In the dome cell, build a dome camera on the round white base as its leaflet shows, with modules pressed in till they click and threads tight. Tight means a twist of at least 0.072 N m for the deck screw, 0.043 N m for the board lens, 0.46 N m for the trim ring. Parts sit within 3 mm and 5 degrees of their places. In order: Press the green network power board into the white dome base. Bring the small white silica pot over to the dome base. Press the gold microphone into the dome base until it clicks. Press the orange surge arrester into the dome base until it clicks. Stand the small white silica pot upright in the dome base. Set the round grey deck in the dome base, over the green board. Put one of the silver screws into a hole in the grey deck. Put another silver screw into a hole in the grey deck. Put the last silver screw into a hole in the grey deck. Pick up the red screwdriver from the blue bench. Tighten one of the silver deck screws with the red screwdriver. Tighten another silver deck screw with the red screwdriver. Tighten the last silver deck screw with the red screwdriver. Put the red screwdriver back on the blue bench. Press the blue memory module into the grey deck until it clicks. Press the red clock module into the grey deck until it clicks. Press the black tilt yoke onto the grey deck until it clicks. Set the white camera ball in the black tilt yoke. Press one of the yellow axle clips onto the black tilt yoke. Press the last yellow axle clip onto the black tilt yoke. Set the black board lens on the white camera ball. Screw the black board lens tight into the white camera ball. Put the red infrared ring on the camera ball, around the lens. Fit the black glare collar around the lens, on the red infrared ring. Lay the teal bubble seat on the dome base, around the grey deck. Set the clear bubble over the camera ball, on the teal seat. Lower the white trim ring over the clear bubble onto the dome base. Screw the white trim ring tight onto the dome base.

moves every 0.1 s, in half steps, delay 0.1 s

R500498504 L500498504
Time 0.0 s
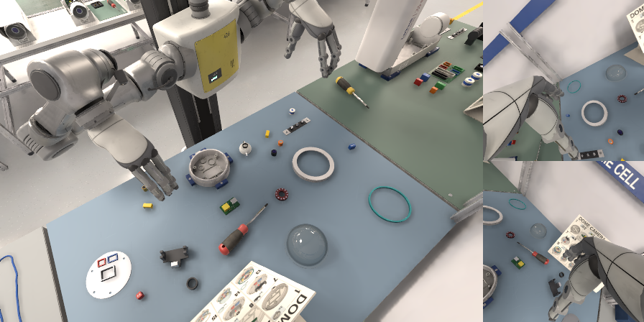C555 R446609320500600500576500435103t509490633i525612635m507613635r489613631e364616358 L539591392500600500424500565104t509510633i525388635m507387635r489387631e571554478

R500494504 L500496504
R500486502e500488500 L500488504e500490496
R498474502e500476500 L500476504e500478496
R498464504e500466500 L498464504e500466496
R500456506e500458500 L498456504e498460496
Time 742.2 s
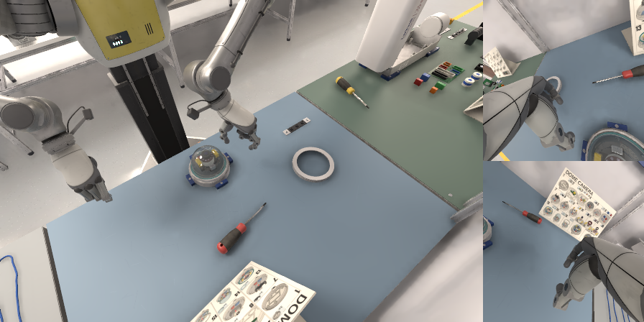C555 R403639327500600500559500419023t515523622i517578624m507547580r489543571e318536337 L496641366490600502404490526039t513488630i516414628m506453580r489457571e517540428

L620512512502496510500t502490493i501510497
L622510510502496510500t502491497i501503500
L622512512502494508500i500503500
L624512512502494508500t499504504
L622512512500494508500t499498502i501511497m500500498r500500498
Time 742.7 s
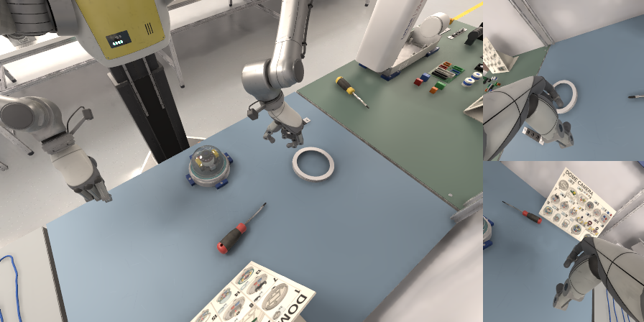C555 R403639327500600500559500419023t515523622i517578624m507547580r489543571e318536337 L527645368482598505404481521021t515475622i517424624m506453580r489457571e529544443

L620514512500494508500t499504499i500501500m501500500r500500501
L616518512500496508500t500500497m500500501r500500501
L610524510500496508500t500500498r500500501
L594528508500496506500t501495499
L574534508500496504500t501490498i502509497m500500498r500500498
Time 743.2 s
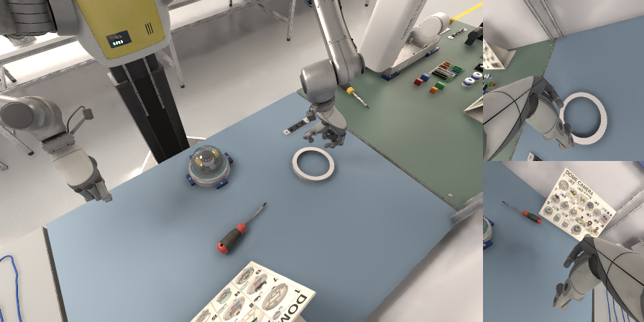C555 R403638327500600500559500419023t515523622i517578624m507547580r489543571e318536337 L558650370473596505405473517023t515478622i517425623m506453580r489457572e535555451

L550536506498498502500t500499500i500500501m500500499r500500499
L530536504498498502500t500500501i500498501m500500501r500500501
L512528500i499495501m500500501r500500501
L502516500
L496506502
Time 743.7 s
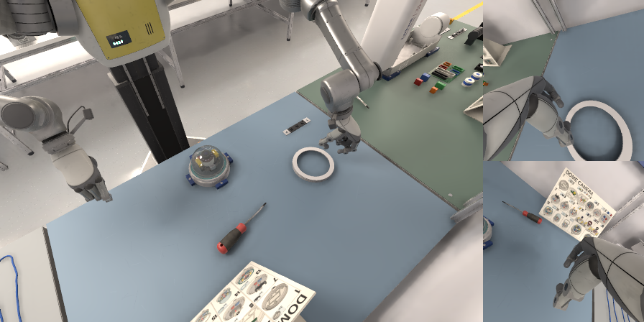C555 R403639327500600500559500419023t515523622i517578624m507547580r489543571e318536337 L569659371470595505406470515019t516474623i518425624m506453580r489457571e535566450

hold
L498498502
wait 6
L498498502
hold
hold
L502512484
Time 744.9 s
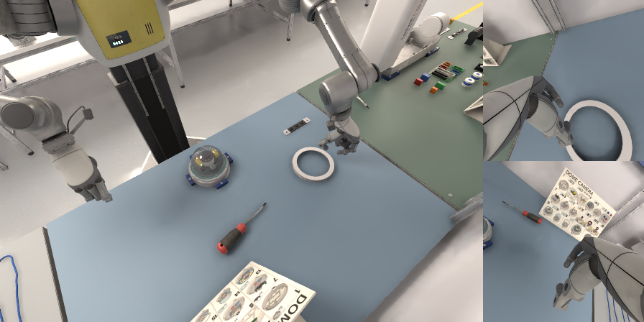C555 R403639327500600500559500419023t515523622i517578624m507547580r489543571e318536337 L568659371471596505406471515019t516474623i518425623m507453580r489457571e535567449

L506530466
L504544466
L502548478
L502538490
L500526500
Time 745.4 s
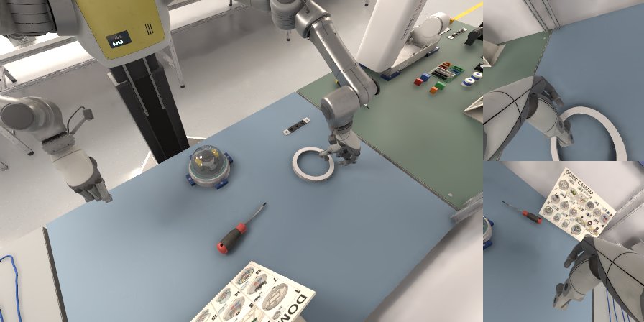C555 R403639326500600500559500419023t515523622i517578624m507547580r489543571e318536337 L569668364470595505406470515019t516474623i518425623m507453580r489457571e530577441

hold
hold
L498498502
hold
Lt501497499i500501500
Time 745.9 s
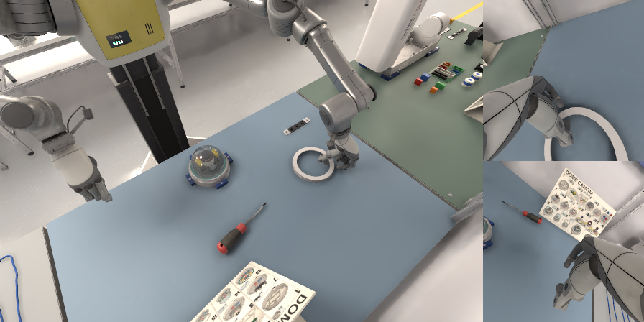C555 R403638327500600500559500419023t515523622i517578624m507547580r489543571e318536337 L570671364471596505406471515019t516474623i518425623m507453580r489457571e528580440

Lt501494499i500504500
Lt501494500
Li501504500
Lt501496500i501505500
Lt501495500
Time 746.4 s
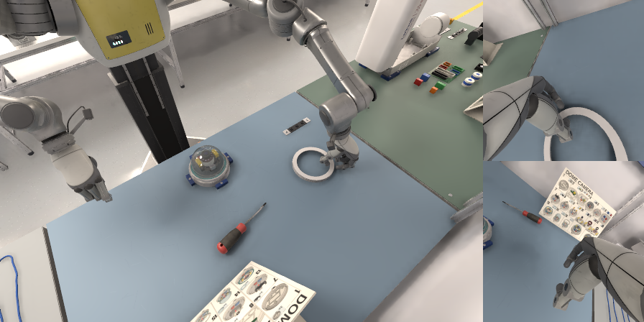C555 R403639327500600500559500419023t515523622i517578624m507547580r489543571e318536337 L570671364471596505406471515011t517468622i518429623m507453580r489457571e528580440

Lt501495500i500505500
Lt501495500i500505500
Lt501495500
Lt501495500i501505500
Lt500501500i501505500
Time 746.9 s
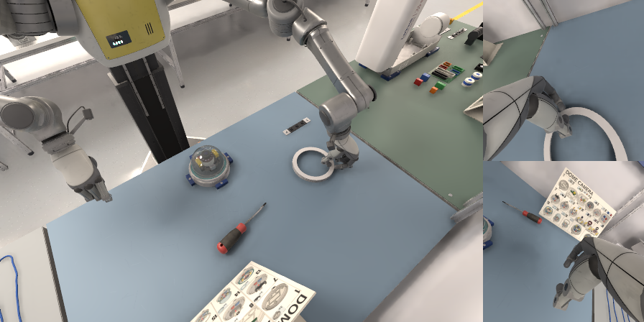C555 R403639327500600500559500419023t515523622i517578624m507547580r489543571e318536337 L570671364471596505406471515001t518461622i519435624m507453580r489457571e528580440

Lt500498499i500502499
Lt500495498i500504497m500500498r500500498
Lt501493498m500500497r500500497
Li501504498m500500496r500500497
Lm500500497r500500497
Lm500500497r500500497
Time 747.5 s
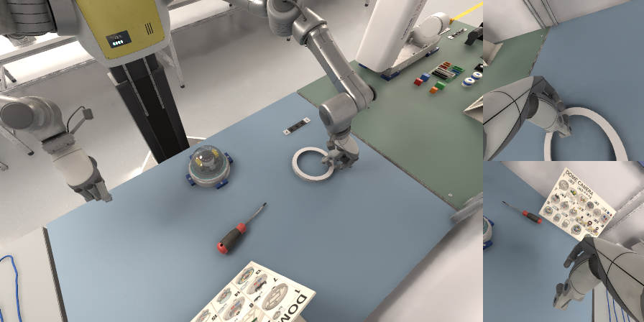C555 R403639327500600500559500419023t515523622i517578624m507547580r489543571e318536337 L570671364471596505406471515000t518461622i519436624m507453576r489457568e528580440

Lm500500497r500499497
hold
hold
L498492502
L498480502
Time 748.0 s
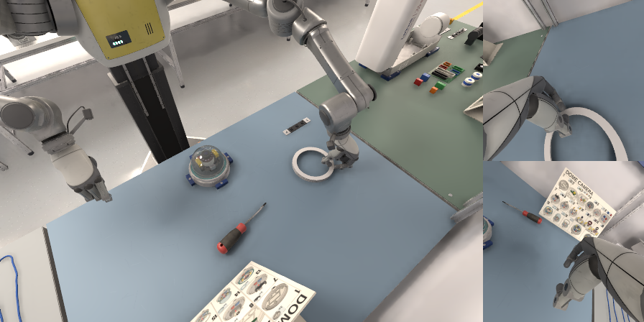C555 R403639327500600500559500419023t515523622i517578624m507547580r489543571e318536337 L570671364471596505406471515000t518460622i519436624m507453573r489456565e528580440

L498458504
L496434504t501494498i501506497m500499499r500499499
L488408502
L472394502t501492497i501507498m500499497r500499497
L446396500502504502500t501491496m500500497
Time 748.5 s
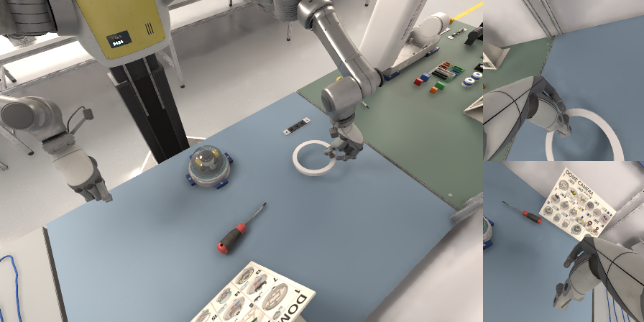C555 R403639327500600500559500419023t515523622i517578624m507547580r489543571e318536338 L568656364472596504405471515000t518461623i519437623m507452572r489455564e532570443

L422410498502506504500e500424508
L402434496502506506500m500500498r500499498e496442500
L390456496502506506500e492456494
L382476496502508506500
L378490496502508506500
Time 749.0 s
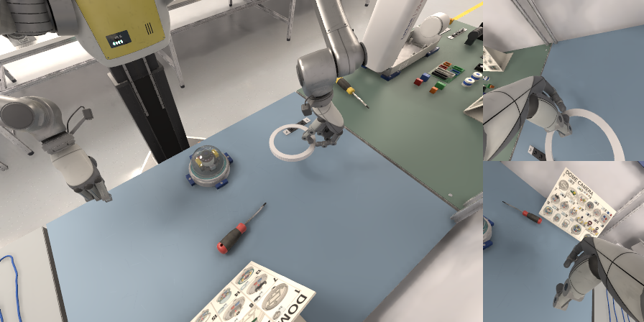C555 R403639327500600500559500419023t515523622i517578624m507547580r489543571e318535337 L545638363470595506407469520000t518461623i519437623m507452568r489453561e533551447

L376496496502506506500
L378496496502506506500
L376498496502508506500
L376500496502508506500
L380500496504508506500
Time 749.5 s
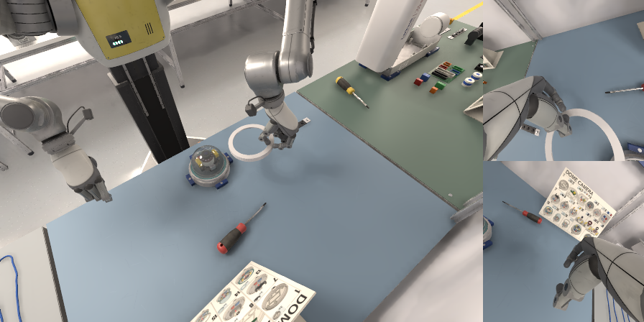C555 R403639327500600500559500419023t515523622i517578624m507547580r489543571e318536337 L513637361467594509410466525000t518461623i519437623m507452568r489453560e529545442

L386500496504506506500
L398500496502506506500
L412504498500506504500
L430506500500504504500e474500468
L446506502e478506472
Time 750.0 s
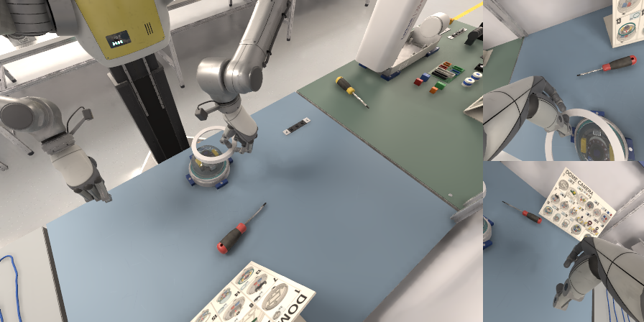C555 R403639327500600500559500419023t515523622i517578624m507547580r489543571e318536337 L486638360464593512412462530000t518461623i519437623m507452568r489453560e521544431

L468506502500502502500e486508482
L482506502
L494504502
L498500504500500502500t502490495i500506498
hold
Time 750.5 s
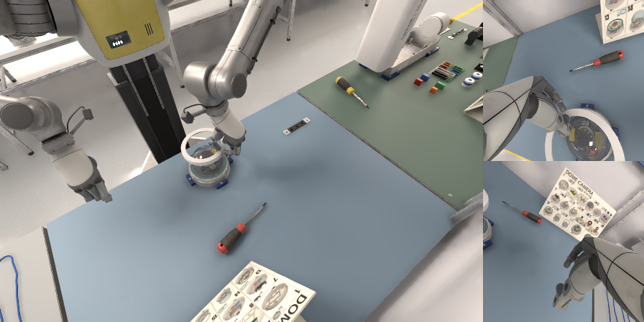C555 R403639327500600500559500419023t515523622i517578624m507547580r489543571e318536338 L479640360464592513413461531000t518461623i519437623m507452568r489453560e518545427

hold
hold
hold
L502498502
hold
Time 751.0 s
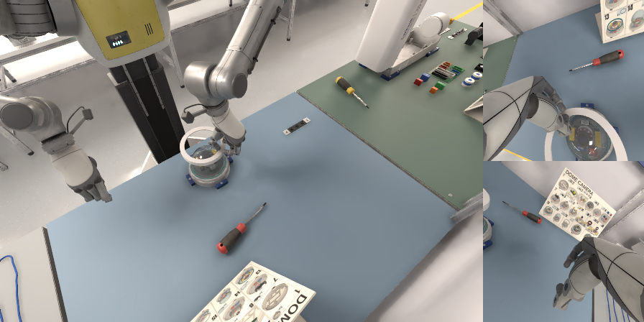C555 R403639327500600500559500419023t515523622i517578624m507547580r489543571e318536338 L479640360463592513413461530000t518460623i519437624m507452568r489453560e518545427

L502498504
L502498504
hold
hold
L502512506496494500500
L506528508492488500500
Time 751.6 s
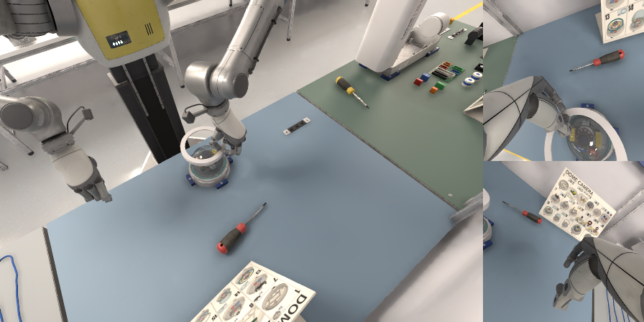C555 R403639327500600500559500419023t515523622i517578624m507547580r489543571e318536338 L480640360463592513413461530000t518460623i519437624m507452568r489453560e518545427

L506542508492488500500
L504548506494494500500
L500542504496498500500
L498530504
L500520504
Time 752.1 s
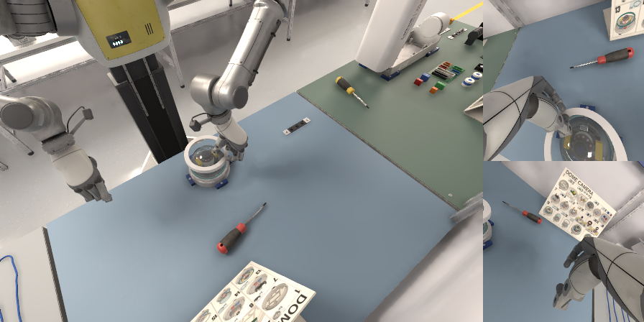C555 R403639327500600500559500419023t515523622i517578624m507547580r489543571e318536337 L481651360462593505411462526000t518460623i519436624m507452568r489453560e519551427

L500514504
L500508504
hold
hold
hold
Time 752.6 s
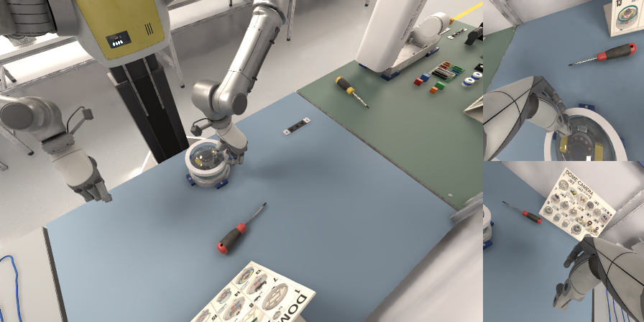C555 R403639327500600500559500419023t515523622i517578624m507547580r489543571e318536338 L480655360463593505411463526000t518460623i519436624m507452568r489453560e519553426

Lt501495498i501503499
Lt500499500i500501500
Lt500501500i500499500
hold
Lt499504500i499497500m500501503r500501503
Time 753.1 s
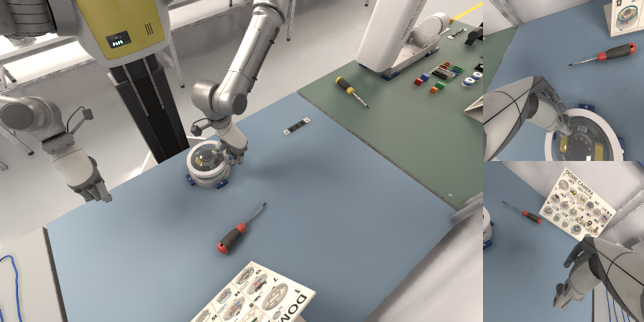C555 R403639327500600500559500419023t515523622i517578624m507547580r489543571e318536338 L480654360462593505411463526000t518460623i519436624m507452568r489453560e519553426

Li500498500m500501506r500502506
Lt500503500m500502508r500503507
Lm500500507r500502507
L502500502502500504500m500500502
L502502502504500512500m500500502r500500503
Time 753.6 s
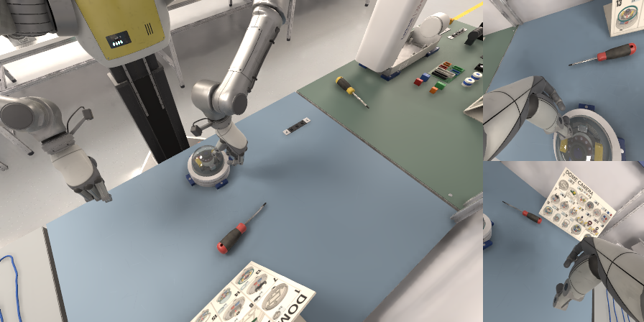C555 R403639327500600500559500419023t515523622i517578624m507547580r489543571e318536338 L480654360462593505411462526004t517464623i519434624m507454576r489456568e519553426

L504504502506500518500m500500502
L504504502506500520500r500500501
L502504502506500516500m500499502
hold
hold
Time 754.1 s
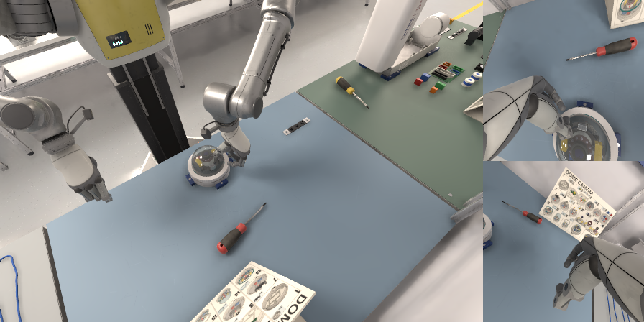C555 R403639327500600500559500419023t515523622i517578624m507547580r489543571e318536337 L480655360451586510417450524005t517464623i519434624m507453579r489457571e522558429

Lm500500501
hold
Rt500499502i500504501m499500502
Rt497487508i500519502m499504513r500500506
Rt494469510i502540499m498530536r498510528
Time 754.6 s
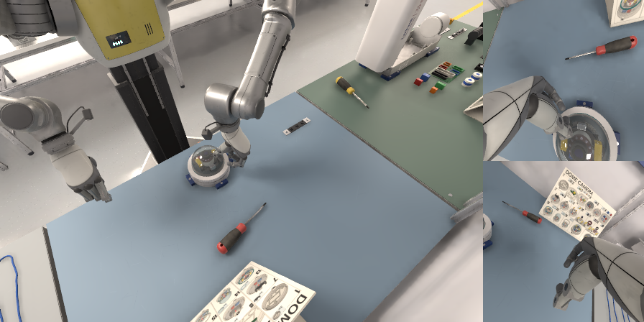C555 R403639327500600500559500419023t515523622i517579624m507547580r489543571e318536338 L480656360450586510417449524005t517464623i519434624m507453580r489457571e522559429

Rt492453500i504547493m499567537r497548549
Rt493450485i507542488m501586519r496588534
Ri507527488m502566498r498583511
Rt498481487r503556487
Rm500511494r504521489
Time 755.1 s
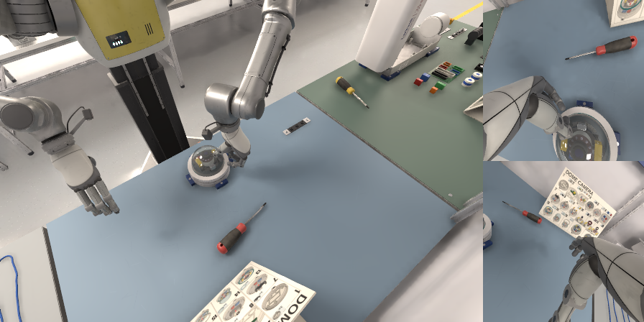C555 R403639327500600500559500419103t507474625i523638615m506632618r485621619e318536338 L480656360450586510417449524005t517464623i519434624m507453580r489457571e522559429

Rr503509494
Rr501503498
R508498508500498500500t500501501i500496504m500496504r500497504 L500492504
R524496518500492500500t500503502i500498502m500499501r500495505 L500480504
R544494532500486500500t499512508i499493505m500496502 L502464504
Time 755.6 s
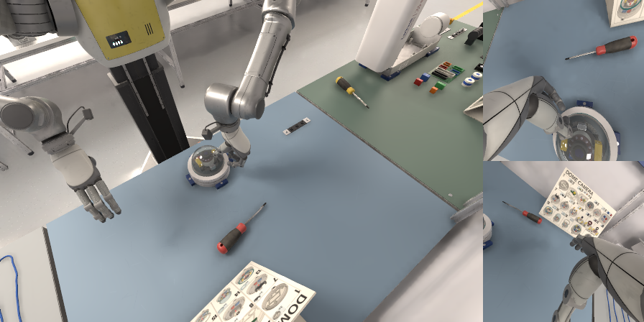C555 R403639327500600500559500419103t506461615i525642613m506642613r489643609e319536337 L480655360450586510417449524005t517464623i519434624m507453580r489457571e522558430

R566494544500478500500t500500499i500498502m500498502r500499501 L506448506
R580496554500474502500t499502501i500497502m500499501r500499500e582496474 L516446522498506496500
R588496558500470502500t500496497i500501500m500499502e596496478 L532454544496516488500
R592496562502470500500e598498482 L550468564496524482500
R592498562502470500500e600500488 L560478576494528480500
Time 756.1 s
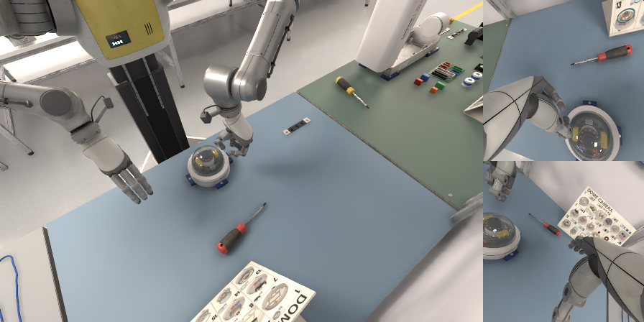C555 R420638338498600500574501433103t506465618i525637617m506639616r489638613e336535332 L484644365454588511417453529005t517464623i519434624m507453580r489457571e525550435

R590498562502470500500 L562484584492530478500
R590498562500470500500 L564488586492530478500e530462576
R590500560500470500500 L564488586492530478500
R586506558500470500500 L564490586490530478500
R578514552502474498500 L564492586488530480500
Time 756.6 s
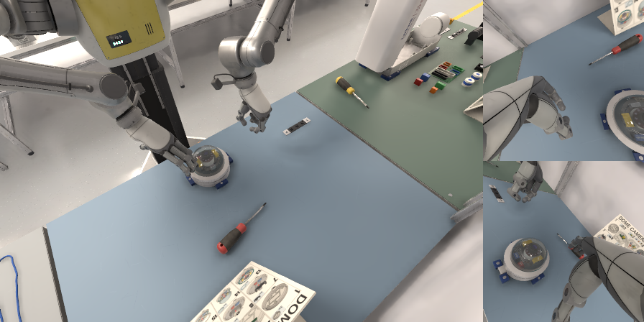C555 R445638353497600501589503455103t506464617i525638617m506638617r489638613e362535331 L501640385475596513420472554005t517464623i519434624m507453580r489457571e534538455

R566520544502478498500 L562492584488530480500
R548528534500482500500 L558492578488528482500
R532532522500488500500e548524506 L550492570488524486500e510492600
R516530512500494498500e530524502 L540494558490518488500
R506522506 L532494546492514490500
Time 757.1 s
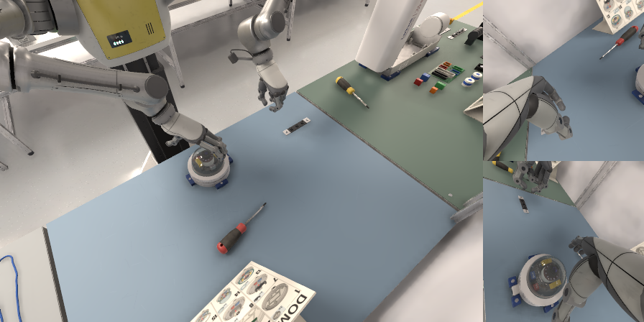C555 R461644364495600501596505473103t506464617i525638617m506638617r489638613e380539333 L519639406494600505434492575005t517464623i519434624m507453580r489457571e539535484

R498514502 L522496532494512494500
L512496520496508496500
L506498512
hold
hold
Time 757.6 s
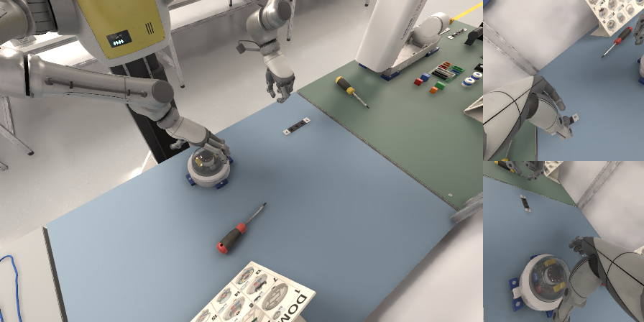C555 R462648364496600501596504474103t506464617i525638617m506638617r489638613e382542333 L525638414500600500441500581005t517464623i519434624m507453580r489457571e539535498

hold
hold
hold
R496498500 L494496498
hold
hold
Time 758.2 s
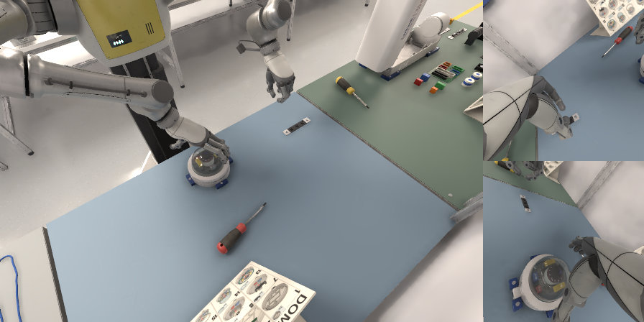C555 R462648364496600501596504474103t506464617i525638617m506638617r489638613e382542333 L525638414500600501441499581005t517464623i519434624m507453580r489457571e539535498

hold
R502512510
R508530518
R510548518
R506558514502498500500
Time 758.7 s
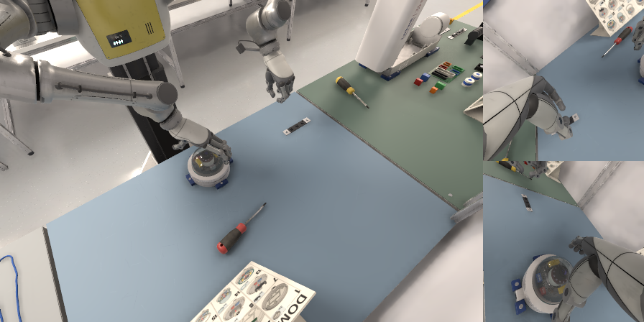C555 R464654367496600501596504474103t506464617i525638617m506638617r489638613e385548333 L525638414500600501441499581005t517464623i519434624m507453580r489457571e539535497

R502554508
R498542504500500498500
R496530502
R496522502
R498510500
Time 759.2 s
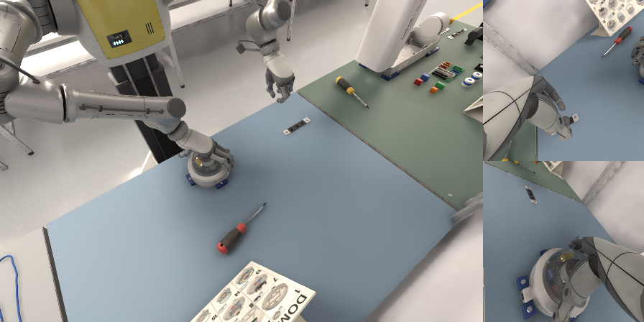C555 R464664368497600501597504475103t506464617i525638617m506638617r489638613e387557332 L525638413500600501441499581005t517464623i519434624m507453580r489457571e539535497

R498502500
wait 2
Rt500504502i500496503m500497503r500498503
Rt500505505i500494505m500495505r500497504
Rr500496504
Rt500504505i500495504m500495504r500495504
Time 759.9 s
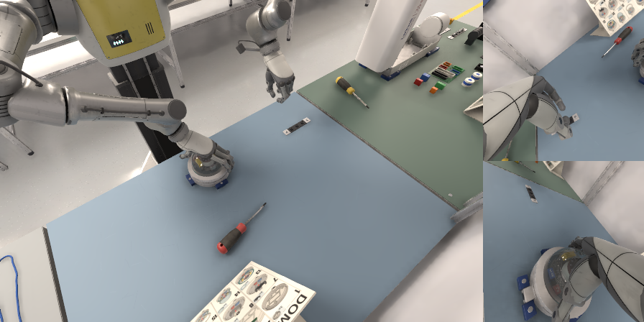C555 R464665368497600501597503474103t506467619i525635619m506635620r489636615e387559332 L525638413500600501441499581005t517464623i519434624m507453580r489457571e539535497

Rt500505504i500495504m500499500r500495504
Rt500505503i500497502r500495504
R496500502i500501499r500495504
Rt500502501r500495504
Rr500500499
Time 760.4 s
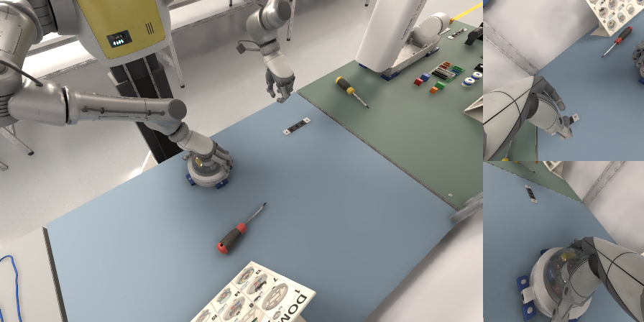C555 R465665368497600501597503475103t507473625i525631623m506633621r489630621e387559332 L525638413500600501441499581005t517464623i519434624m507453580r489457571e539535497

Rt500501501r500500499
hold
Rt500501500
Rt499498499i500498501
Rt499502501i500496502m500498501
Rt499506503i500494503m500497501
Rt499507503r500498501
Rt499506502i500495502m500497501
Rt498504502
Rt498503502i499495503m500496502
Rt498504501
